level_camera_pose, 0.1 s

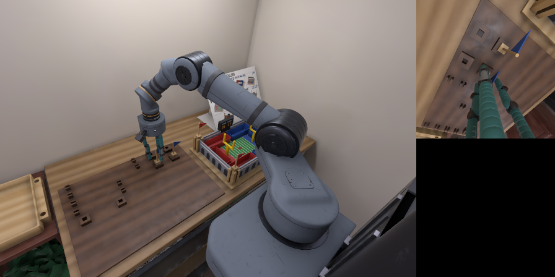R -187 646 661, 1 100 -1, 92 0 39, 46. Base. Camera 719, 4 63 78, 100 -6 0
R453661415501600499592500539046 B500500500

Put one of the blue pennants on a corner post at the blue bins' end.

R453666416500600499592500539046
